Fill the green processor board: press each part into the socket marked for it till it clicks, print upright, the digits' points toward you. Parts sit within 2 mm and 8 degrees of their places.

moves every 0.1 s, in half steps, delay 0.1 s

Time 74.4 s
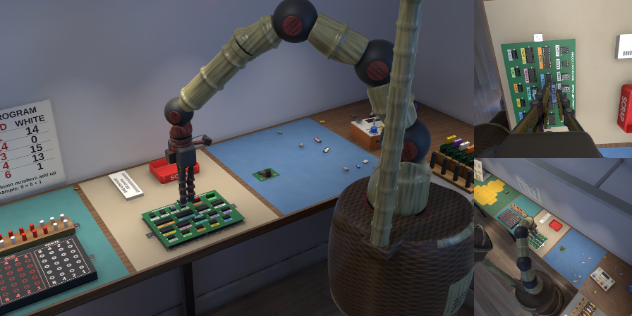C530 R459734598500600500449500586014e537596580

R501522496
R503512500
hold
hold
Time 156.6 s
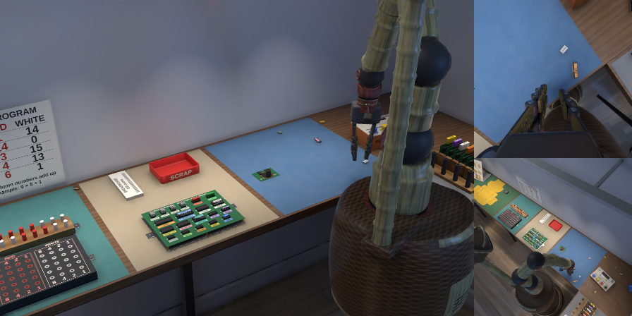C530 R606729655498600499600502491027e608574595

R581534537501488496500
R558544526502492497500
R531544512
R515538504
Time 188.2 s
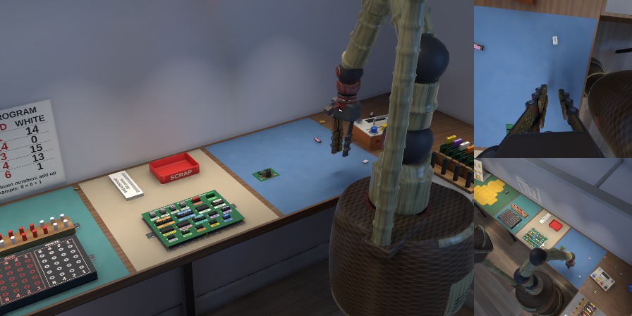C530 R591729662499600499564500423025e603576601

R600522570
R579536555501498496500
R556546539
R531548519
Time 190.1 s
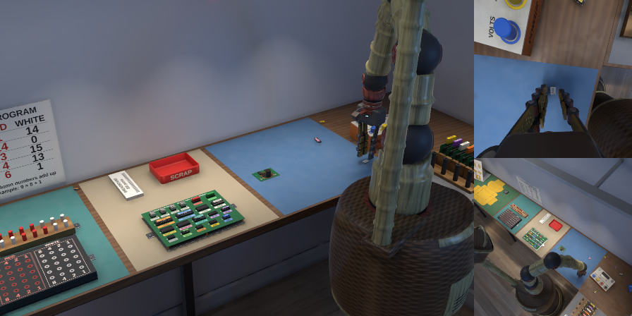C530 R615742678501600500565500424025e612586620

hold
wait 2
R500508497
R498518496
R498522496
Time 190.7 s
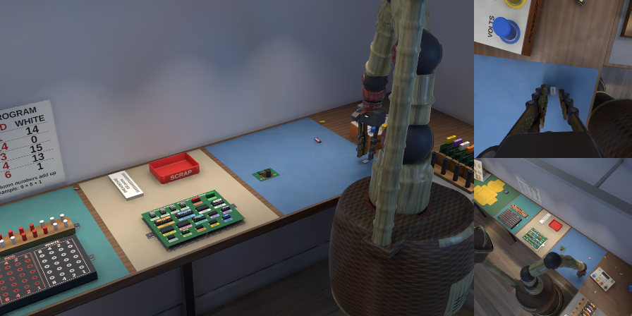C530 R614743678500600500565500424025e612586621

R498518499
R500512497
R500506497502502501500
hold
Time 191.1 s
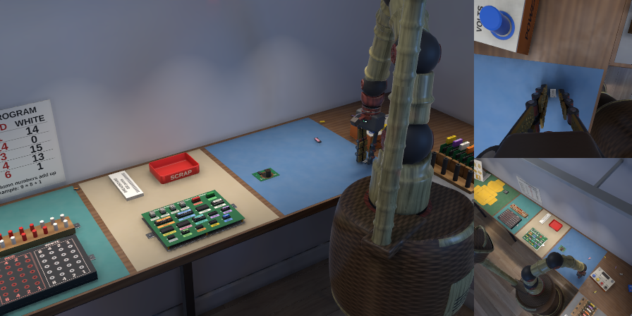C530 R614747678500600500565499424025e612589624

Re500500516
R500498497
R500498497500498500475
hold
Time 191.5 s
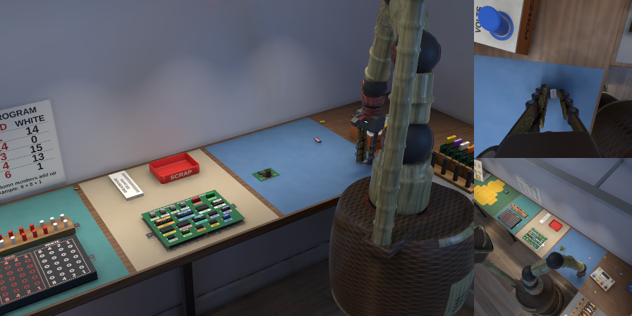C530 R614748678500600500565500424025e612588624

R500496497500500500500
hold
hold
hold
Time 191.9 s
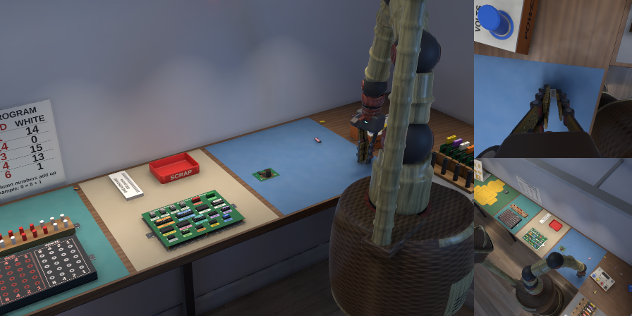C530 R614747678500600500565500424013e612589624

hold
hold
hold
hold
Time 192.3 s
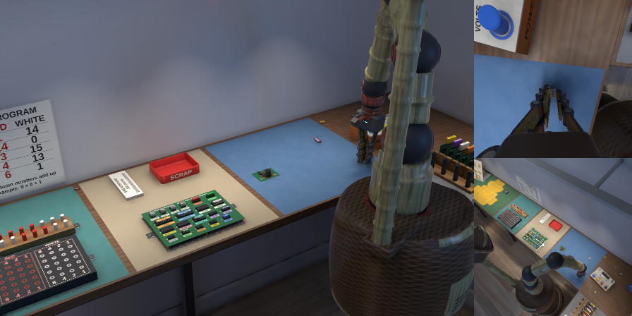C530 R614748678500600500565500424012e612589624

hold
hold
R498466496
R492436491
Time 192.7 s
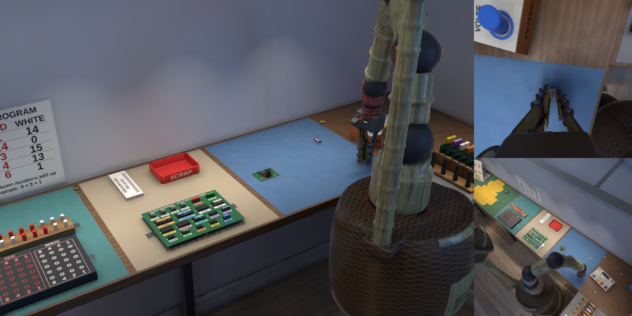C530 R614747678500600500565500424012e612589624

R464412474
R435416450500502500500
R406436432
R392460424499502502500
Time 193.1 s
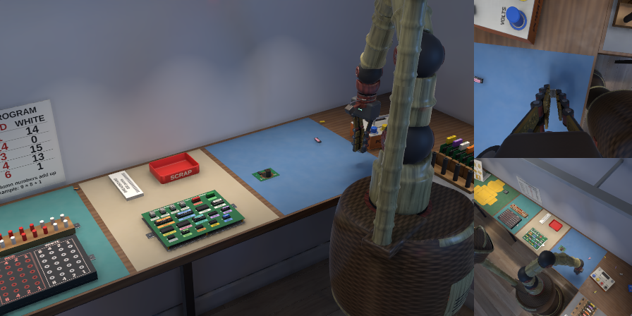C530 R605732672501600501564500424012e609580612

R387482420497502500500
R387492420498504503500
R386498419498504503500
R383498416498504503500
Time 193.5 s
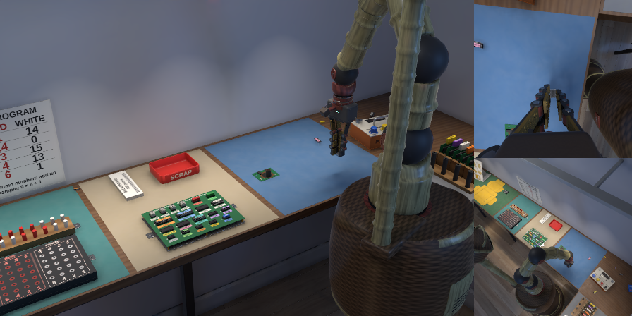C530 R583729657501600501563500422012e600575599

R385498416
R386498419499504504500
R386498419499504504500
R385498416498504503500
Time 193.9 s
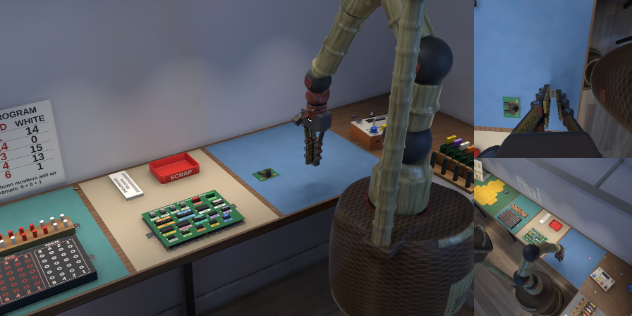C530 R560728641501600501561500421012e593573592

R385498416498504503500
R386500419498504503500
R386500419498504503500
R383498419498504503500
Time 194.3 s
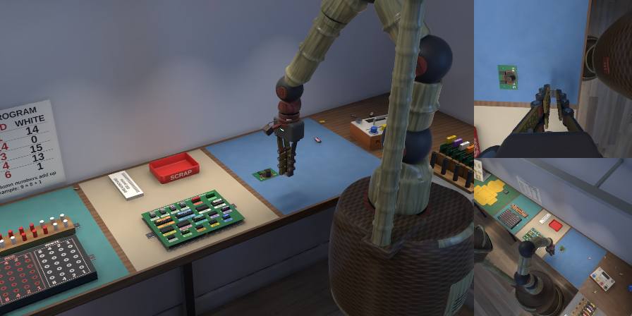C530 R537729625501600501559500419012e584574587

R384498418498504503500
R386498419498504503500
R387498420498504503500
R386498419498504503500
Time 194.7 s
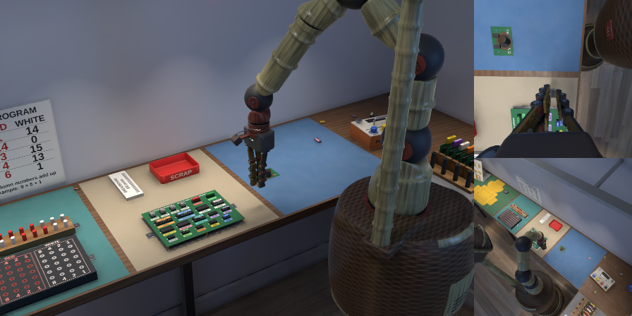C530 R513729609501600501557500418012e573576582

R386498419498504503500
R387498420
R386498422498504503500
R386498419
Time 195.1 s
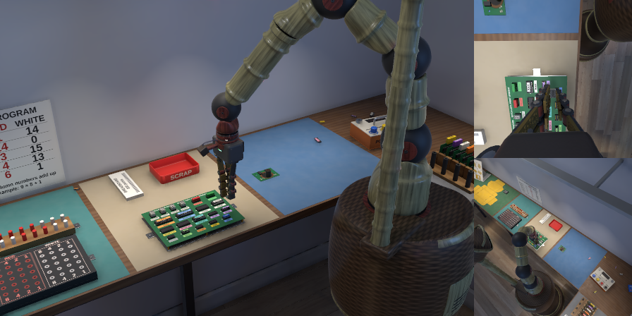C530 R490728594501600501555500417012e560581577

R386498419
R387498420499502502500
R393504425499504502500
R401510431
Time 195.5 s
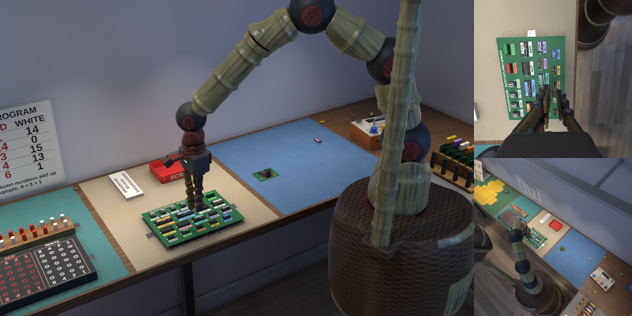C530 R467728578501600501554500416012e546587571

R420524443
R440532457
R467540474
R484536488
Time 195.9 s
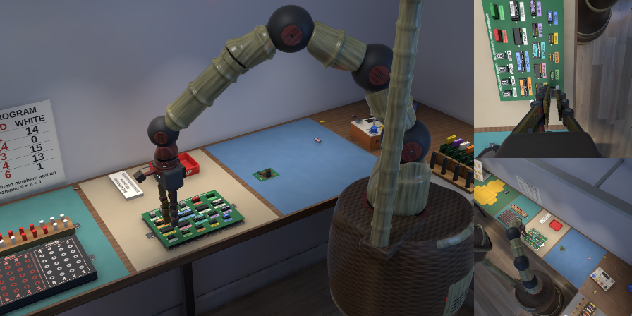C530 R452734567501600500553500415012e534597566

R497526498
R502512501
hold
R503498500
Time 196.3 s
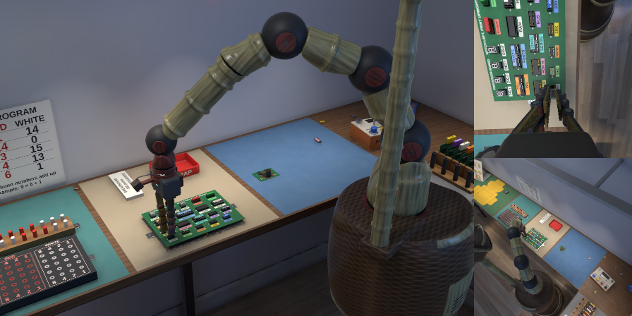C530 R451739567500600500553500415012e531601565

hold
hold
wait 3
R506496502
hold
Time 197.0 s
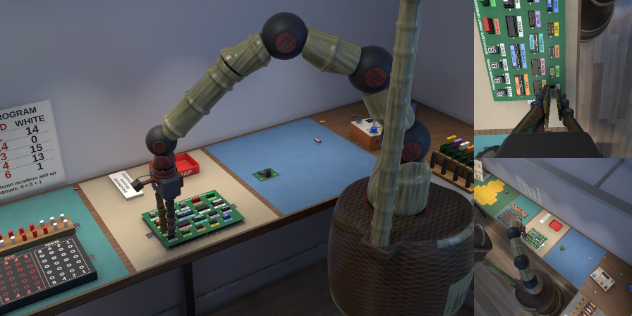C530 R450739567500600500553500415012e530601565

R506496502
hold
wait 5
R503502500502502501500
R503508500
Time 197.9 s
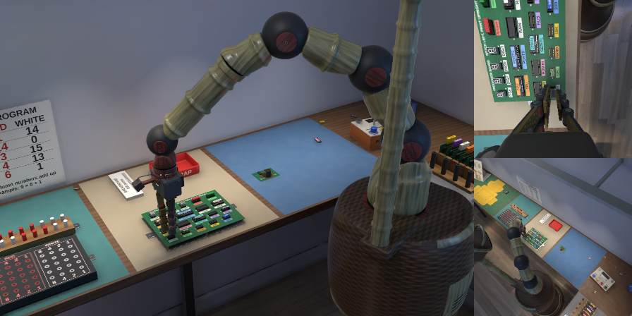C530 R451739567500600500553500415012e531600565

R503510500
R503508500
R503506500
R503506500
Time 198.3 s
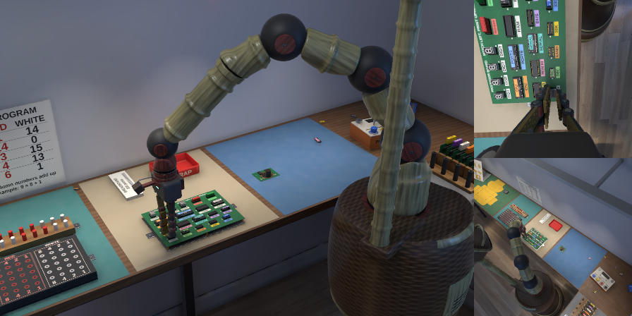C530 R451741567500600501552501415012e530602565

R504508501
R504512501
R504518501
R504524501
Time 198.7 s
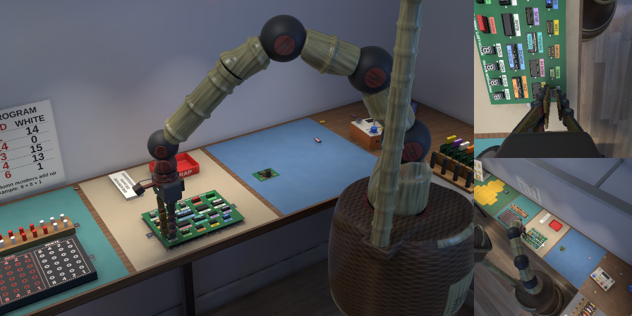C530 R451742567499600501552501415012e529602565

R504530501
R504534501
R504524501
R504510501
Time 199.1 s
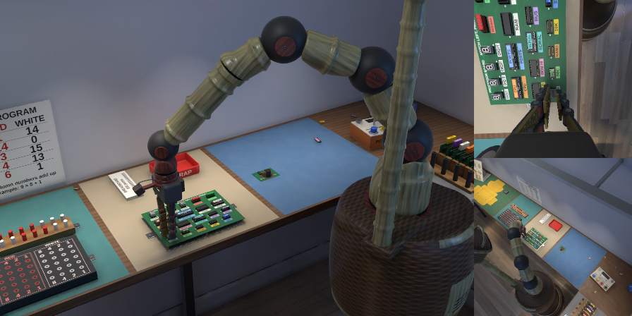C530 R451743567499600501552501415012e528604565

R504502501
R504496501
R504494501
R504492501
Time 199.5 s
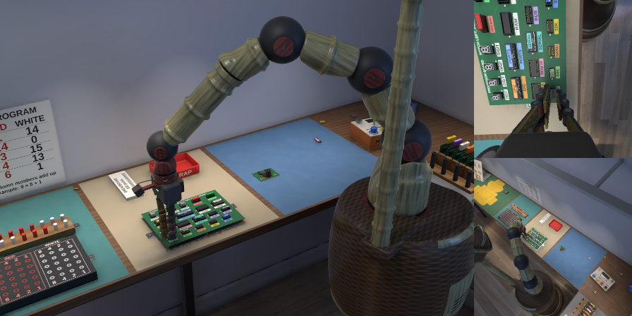C530 R451743567500600501552501415012e529603565

hold
hold
R503494502
R503496502500500500510
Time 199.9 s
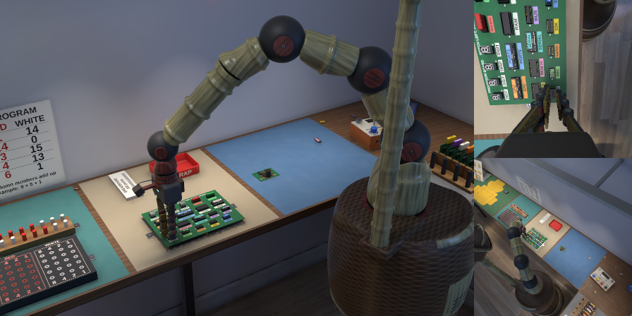C530 R451743567500600501552501415012e529602565

R503496502500500500509
hold
hold
hold
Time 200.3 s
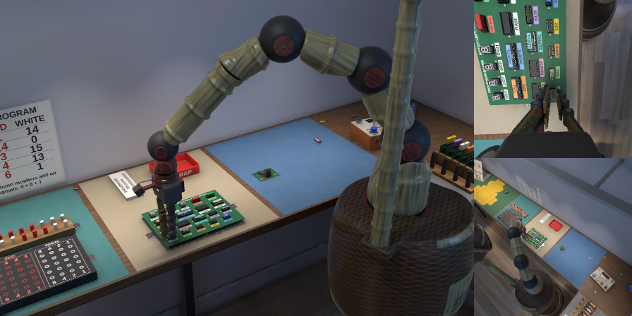C530 R451743567499600500552501415014e529603565

hold
R504492498
R506466502
R512440510500496500506
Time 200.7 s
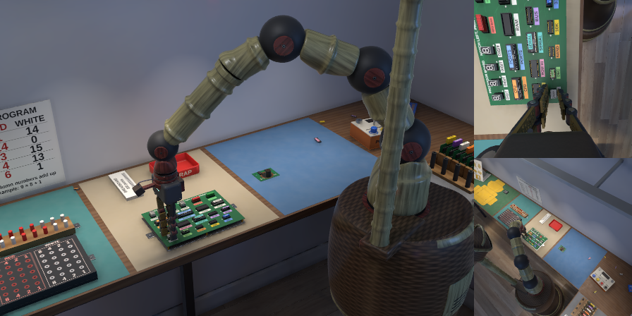C530 R451743567500600501552501415021e529602565

R536426542499490502500
R562434573500484500500
R579454596500482500500
R581476601501480498500
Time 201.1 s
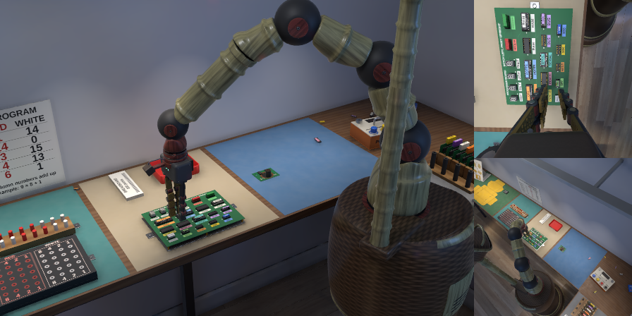C530 R459730577499600500558501419027e538593569

R582494602501478498500
R581496601501476498500
R584498603501474498500
R586496604501474498500
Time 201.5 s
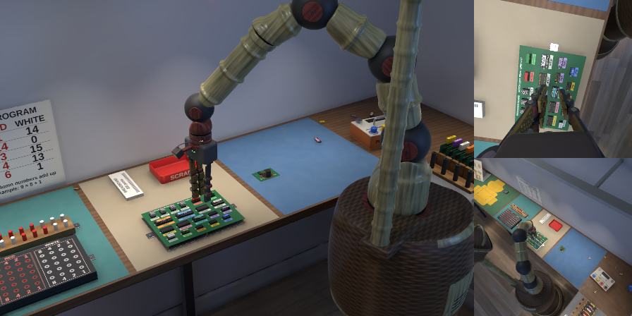C530 R475728597499600500570501429027e549587578

R587496606501472498500
R586498604501472498500
R584498603501470498500
R582498602501470498500
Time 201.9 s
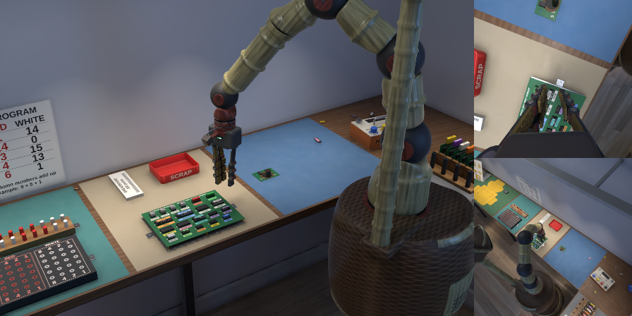C530 R492728618499600499583500444027e558583587

R581496603503470500500
R582498602503470500500
R582498602503470500500
R584498603501470498500
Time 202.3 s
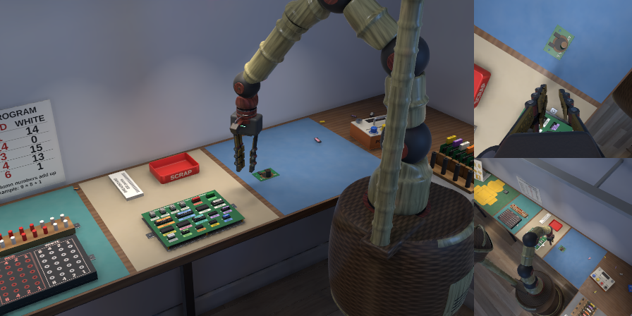C530 R508728638499600499593501462027e566582595

R584498606501468498500
R586498607501468498500
R584498606503470500500
R583496605503470500500
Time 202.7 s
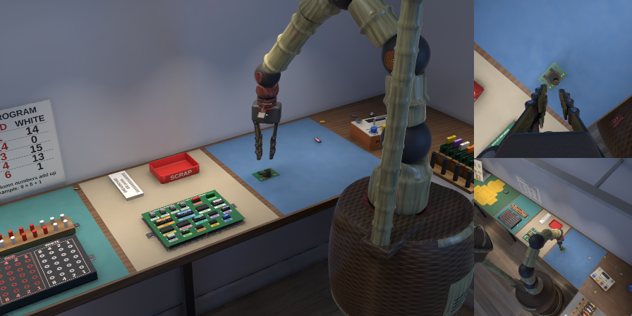C530 R525729658499600499598501483027e573582604

R584496603502470497500
R584498603502472497500
R581498603501472498500
R581498603503474500500
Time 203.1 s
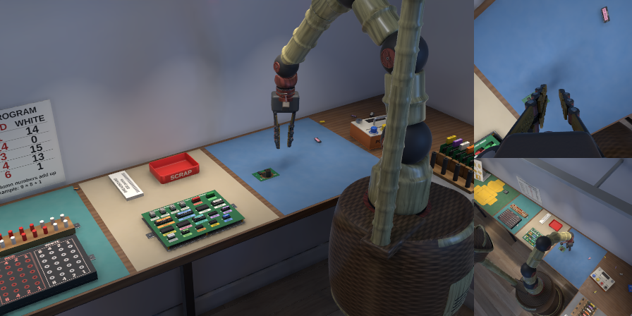C530 R542728678499600499600501502027e579584614

R583498605503474500500
R586498604503474500500
R584498606501476498500
R582502602502478497500
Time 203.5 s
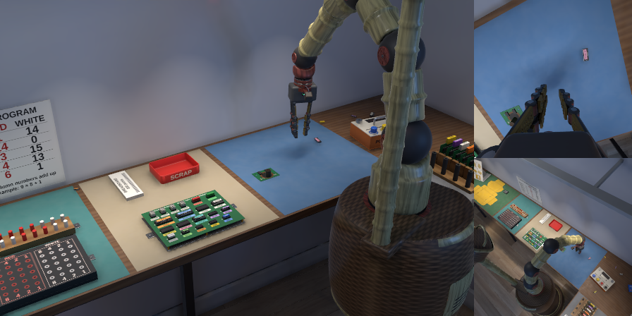C530 R559728699499600499598501521027e586588625

R577512595502482497500
R569520586503484500500
R554534567503488500500
R538542548503492500500
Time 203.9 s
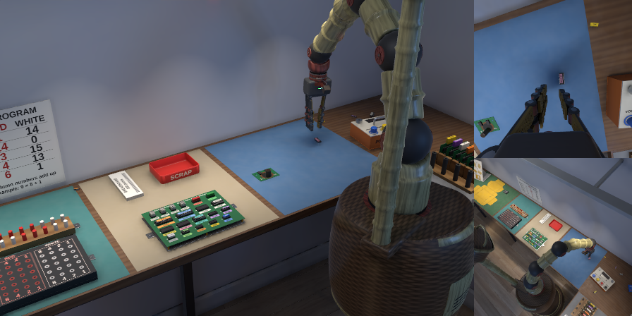C530 R574732718499600499595501533027e592595637

R520544526
R507538511
R501526498
R500512497501500498500
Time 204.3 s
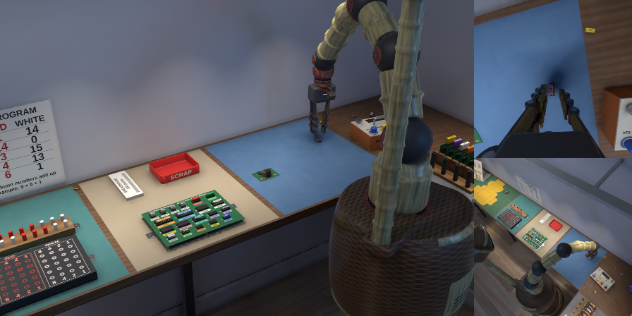C530 R578741723499600499594501535027e594603644

hold
hold
hold
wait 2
R497496495
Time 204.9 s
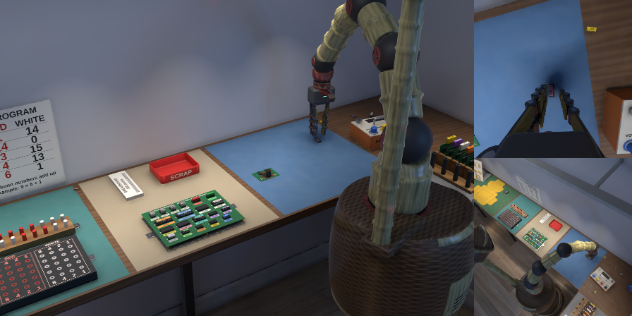C530 R578742723500600499594500535027e593604645

hold
hold
hold
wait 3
R499508494
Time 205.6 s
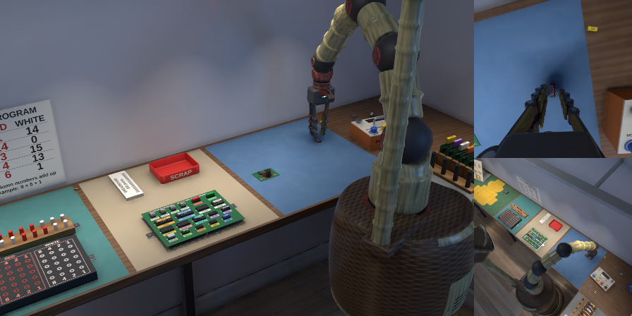C530 R577742723500600499594500535027e593604645

R501518493
R501524493
R500518497
R500512497
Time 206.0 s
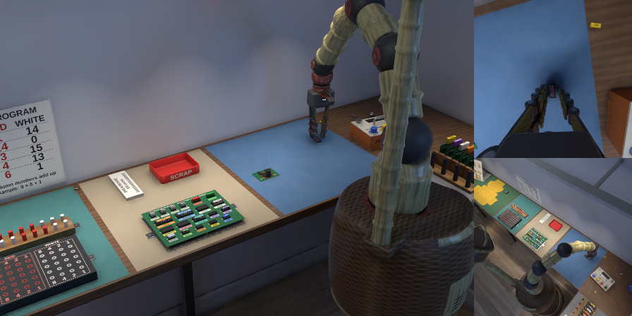C530 R577745722500600499594500535027e593605646

R500506497
hold
hold
R501496498503500500473
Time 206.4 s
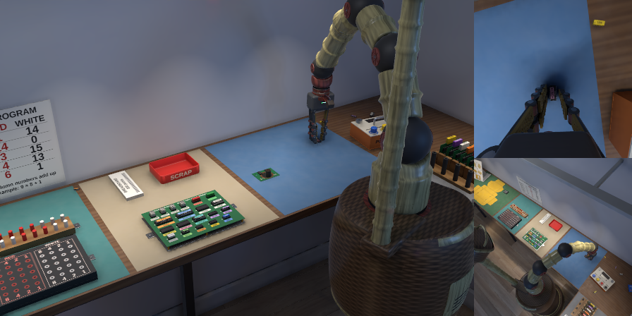C530 R577748722500600499594500535027e593607647

hold
R501496496500500500500
hold
hold
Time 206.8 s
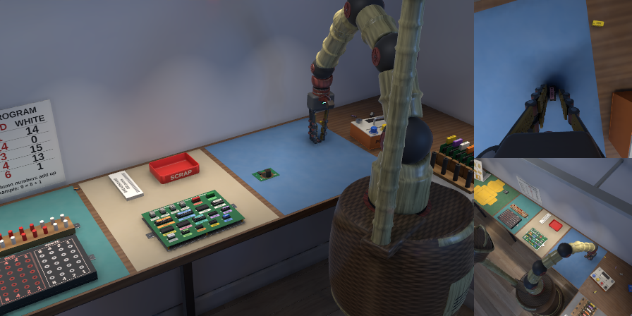C530 R577748722500600500594500535026e593606646

hold
hold
hold
hold
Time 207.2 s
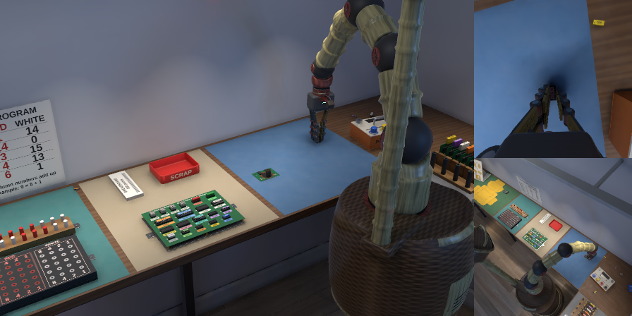C530 R577748722500600500594500535014e593606646

hold
hold
hold
R500496497500500500510
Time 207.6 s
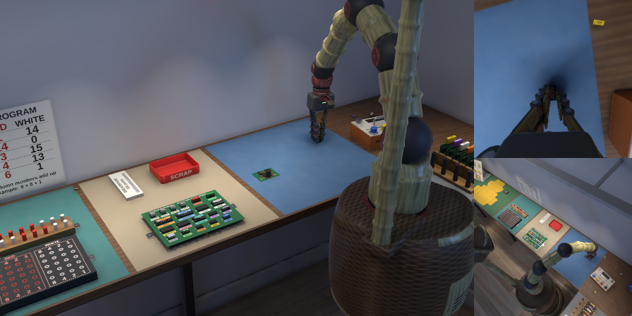C530 R577748722500600500594500535013e593606646

R500496497500500500507
hold
hold
hold
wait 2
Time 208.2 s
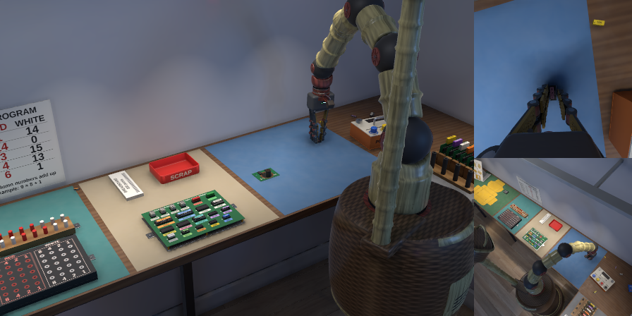C530 R577748722500600500594500535020e593606647

hold
R500498497
R500498500
R500498500502500501480
hold
R501496496
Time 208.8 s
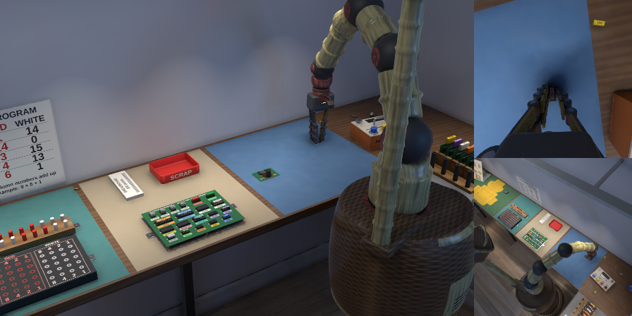C530 R577748722500600500594500535020e593607647

hold
hold
hold
hold
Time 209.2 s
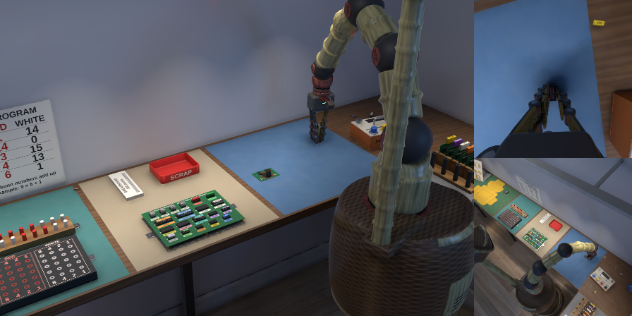C530 R577748722499600500594500535016e593607647

hold
hold
hold
hold
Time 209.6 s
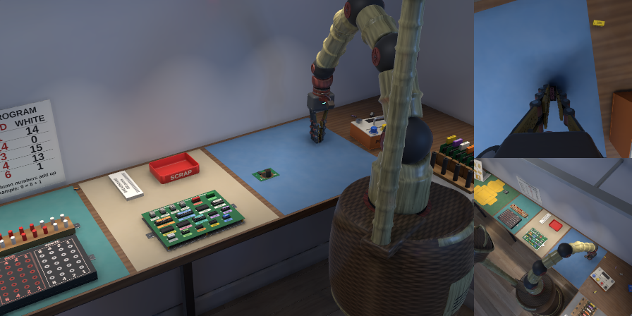C530 R577748722500600500594500535014e593607647

hold
R498468496500502500500
R493440489500504500500
R474414469501510498500
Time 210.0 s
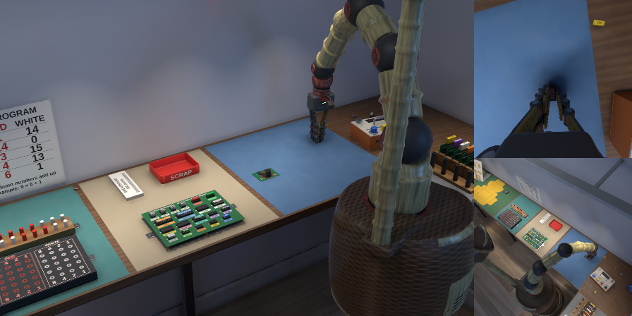C530 R577747722500600500594500534014e593606646

R452414438498516499500
R433432418498520499500
R424456406497522500500
R419480399497524500500
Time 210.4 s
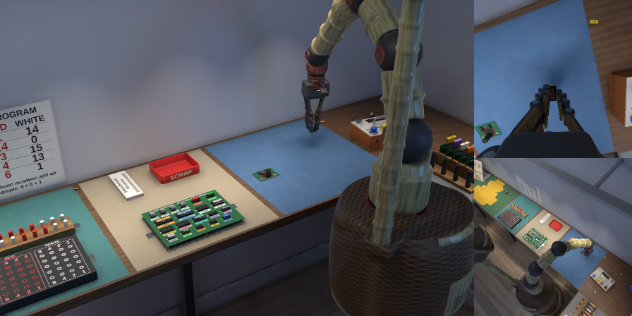C530 R569731713500600501597500525014e590594634

R416490397499526502500
R416496397499528502500
R416498397499530502500
R416496397499530502500
